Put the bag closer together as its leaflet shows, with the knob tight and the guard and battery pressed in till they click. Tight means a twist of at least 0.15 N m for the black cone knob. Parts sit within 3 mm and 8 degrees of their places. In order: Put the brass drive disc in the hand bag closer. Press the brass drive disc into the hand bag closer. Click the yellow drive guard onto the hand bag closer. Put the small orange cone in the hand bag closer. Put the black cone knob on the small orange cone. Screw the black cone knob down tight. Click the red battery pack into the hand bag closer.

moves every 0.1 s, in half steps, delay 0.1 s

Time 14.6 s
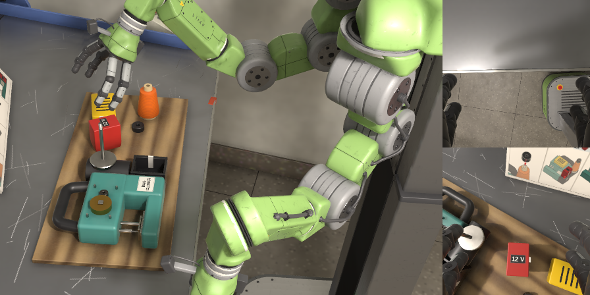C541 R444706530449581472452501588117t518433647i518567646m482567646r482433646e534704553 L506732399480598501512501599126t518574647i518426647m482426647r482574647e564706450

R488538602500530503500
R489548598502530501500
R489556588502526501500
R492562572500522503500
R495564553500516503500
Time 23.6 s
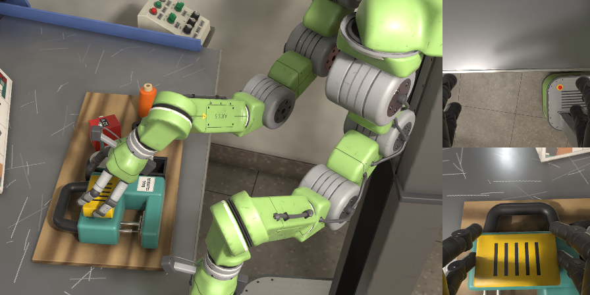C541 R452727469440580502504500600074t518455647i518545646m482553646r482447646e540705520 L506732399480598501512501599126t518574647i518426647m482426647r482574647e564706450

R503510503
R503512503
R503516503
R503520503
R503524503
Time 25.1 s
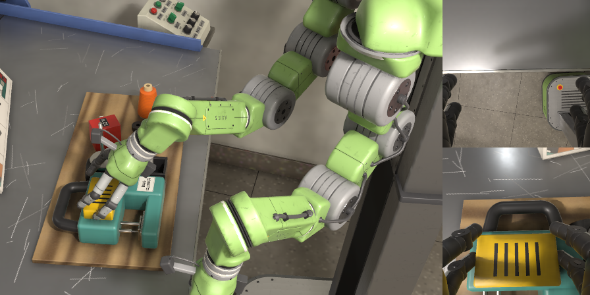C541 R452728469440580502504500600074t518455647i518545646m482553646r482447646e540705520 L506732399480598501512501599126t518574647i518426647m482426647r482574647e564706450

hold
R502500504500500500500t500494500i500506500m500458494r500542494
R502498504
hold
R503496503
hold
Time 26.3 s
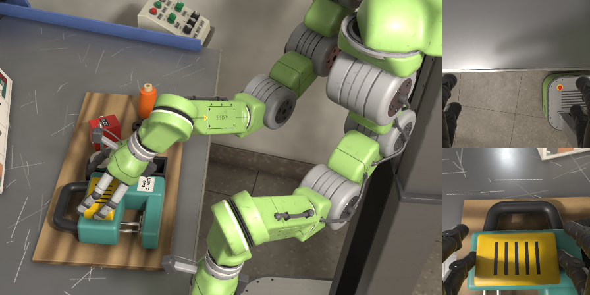C541 R453728469439579502504500600109t518437646i518563647m482553648r482447648e540705520 L506731399480598501512501599126t518574647i518426647m482426647r482574647e564706450

Rt500498500m500481503r500519503
Rm500483502r500516502
Rm500486502r500513501
Rm500488501r500511501
Rm500491501r500508500
Rm500493500r500506500
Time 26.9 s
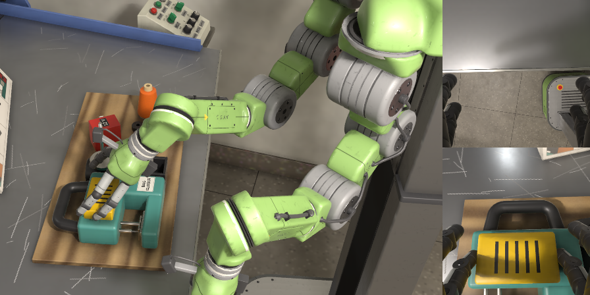C541 R453728469440580502504500600116t518434646i518566647m482554650r482447650e540705520 L506732399480598501512501599126t518574647i518426647m482426647r482574647e564706450

Rm500495500r500503499
Rm500498500r500501500
Rm500500499r500499499
Rm500502499r500497499
Rm500504499r500495499
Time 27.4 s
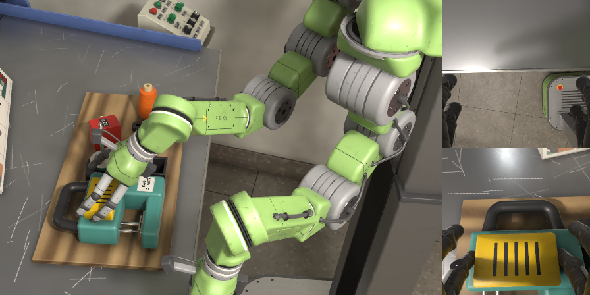C541 R452729469440580502504500600116t518434646i518566647m482555650r482445649e540706520 L506732399480598501512501599126t518574647i518426647m482426647r482574647e564706450

Rm500506499r500493499
Rm500509498r500492498
Rm500508498r500494498
R503488503r500496499
R502474504t500504500i500498500m500501499r500500499
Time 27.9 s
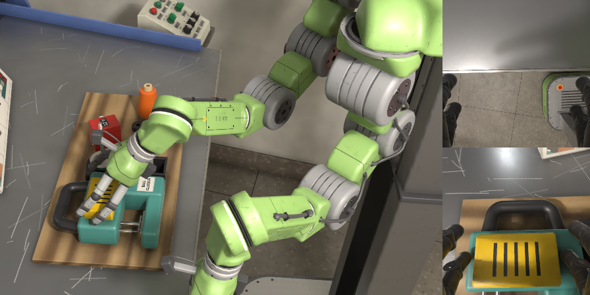C541 R452729469440580502504500600116t518434646i518566647m482563647r482436647e540706520 L506732399480598501512501599126t518574647i518426647m482426647r482574647e564706450

R510458513500502500500t500511500i500493500m500493500r500507500
R520450529500506500500t500514500i500488500m500488500r500512500
R533454554500512503500t500510500i500488500m500488500r500512500
R545464577500516503500t500505500i500488500m500489500r500512500
R550474594500518503500t500503500i500488500m500489500r500512500
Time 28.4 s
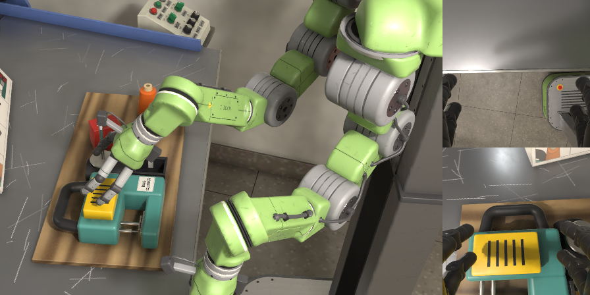C541 R455720475439579504508500600092t518447646i518555647m482555647r482445647e542705522 L506732399480598501512501599126t518574647i518426647m482426647r482574647e564706450

R547480602502522504500t500504500i500489500m500489500r500511500
R544486607503524503500t500506500i500495500m500495500r500505500
R540490609503524503500t500508500i500496500m500496500r500503500
R534492609503524503500t500499500i500495500m500496500r500505500
R529494612503524503500t500509500i500478497m500478497r500522497
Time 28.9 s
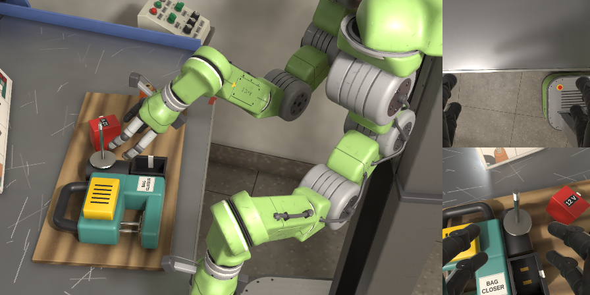C541 R467715500438577515524501597073t518454647i518543647m482543647r482457647e552710534 L506732399480598501512501599126t518574647i518426647m482426647r482574647e564706450

R524498614503524503500t500501500i500499500m500499500r500501500
R519500615503524503500i500502500m500502500r500497500
R513502615503526503500t500500499i500511501m500510501r500489501
R508502616505526504500t500501500
R502504613505524504500
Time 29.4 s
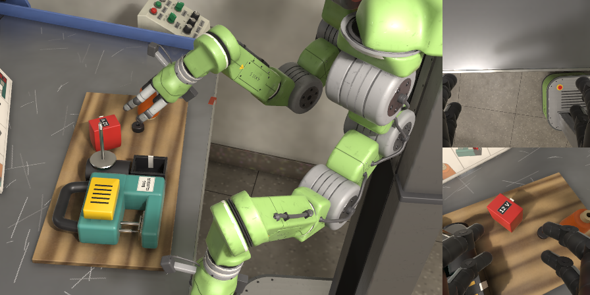C541 R472714528440575528543501590065t518457646i518538646m482538647r482462646e560713546 L506732399480598501512501599126t518574647i518426647m482426647r482574647e564706449

R499506611505522504500
R495508600503520503500
R492510584503518503500
R489512569503516503500
R490512552503512503500
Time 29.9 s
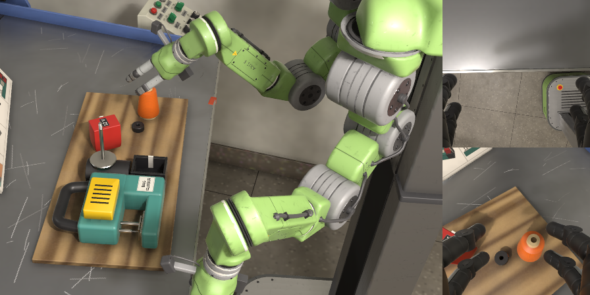C541 R471716554444573540558500581066t518459647i518541647m482540647r482459647e563716553 L506732399480598501512501599126t518574647i518426647m482426647r482574647e564706449

R495512535502508501500
R498510522
hold
hold
hold
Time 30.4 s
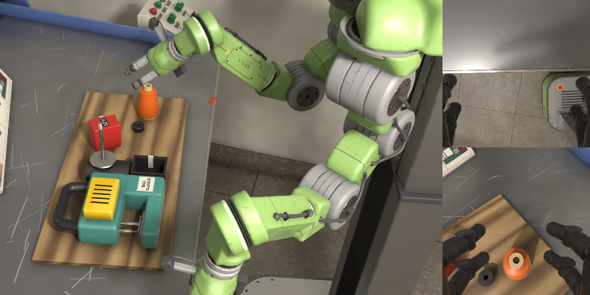C541 R469719563446572544563500577066t518459647i518541647m482540647r482459647e563717554 L506732399480598501512501599126t518574647i518426647m482426647r482574647e564706449

hold
hold
R502508501
R502518501
R503530500
R503536500
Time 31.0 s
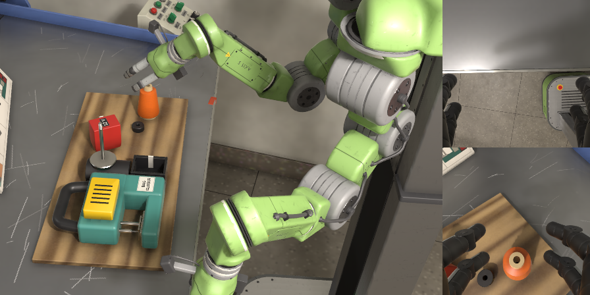C541 R469721562446572544563500577066t518459647i518541647m482540647r482459646e564718554 L506732399480598501512501599126t518574647i518426647m482426647r482574647e564706449

R503536500
R502530501t500503500i500497500m500497500r500503500
R502524501t500508500i500492500m500492500r500508500
R503518503t500512500i500488500m500488500r500512500
R504512501t500512500i500488500m500488500r500512500
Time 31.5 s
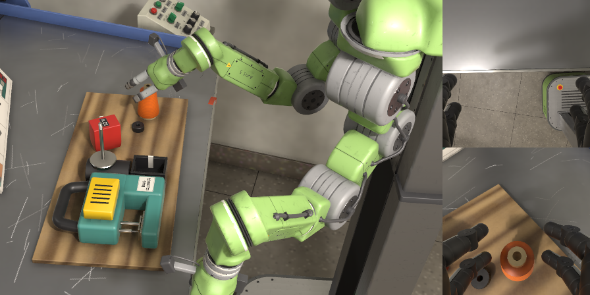C541 R469730562446572544563500577053t518466647i518535647m482534647r482466647e568721555 L506732399480598501512501599126t518574647i518426647m482426647r482574647e564706449

R503508500t500502500i500497500m500497500r500503500
Rt500506499i500492498m500491498r500508498
Rt500504500i500496500m500496500r500504500
Rt500504499i500496499m500495499r500504499
Rt500504499i500493499m500491498r500508498
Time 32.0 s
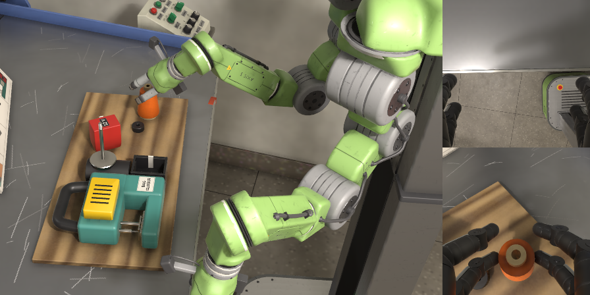C541 R469731562446572544563500577035t518475646i518526646m482528647r482473646e568721555 L506732399480598501512501599126t518574647i518426647m482426647r482574647e564706449

Rt500507498i500489497m500486496r500513497
Rt500506498
Rr500512497
Rt500495502i500508503m500498500r500501501
hold
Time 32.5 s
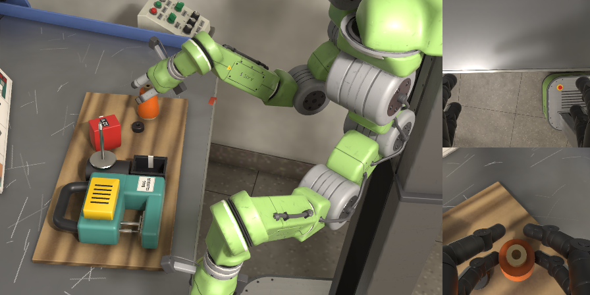C541 R469731562446572544563500577018t518481644i518515643m482527646r482474646e568721555 L506732399480598501512501599126t518574647i518426647m482426647r482574647e564706449

Rr500502500
Rt500498501m500496500r500503500
Rr500504500
Rm500495500
R502498501r500504499
R502494501m500494499r500505499
R502484501
